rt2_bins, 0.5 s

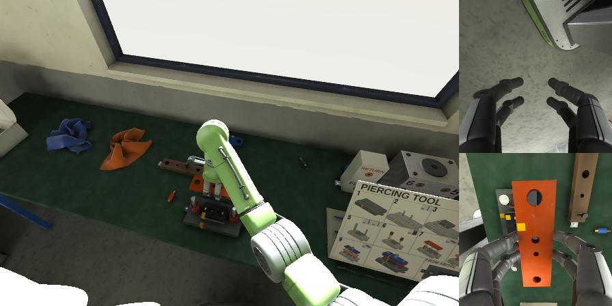R 501 45 993, -1 0 -100, 97 -26 -1, 49, tips 18 -32 145, 18 33 146, -18 33 146, -18 -32 146. L -22 365 574, -31 -1 -95, -60 -78 20, 39, tips 18 28 147, 18 -28 146, -18 -28 146, -18 28 147. Base. Head 0 50. Camera 110 1 1647, 64 0 -77, 0 -100 0

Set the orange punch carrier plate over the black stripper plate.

0 95 137 124 126 128 128 186 128 128 128 128 128 128 128 128 128 128 128 128 128 128 128 128 128 128 174 128 128 128 128 128 128 128 128 128 128 128 128 128 128 128 128 128
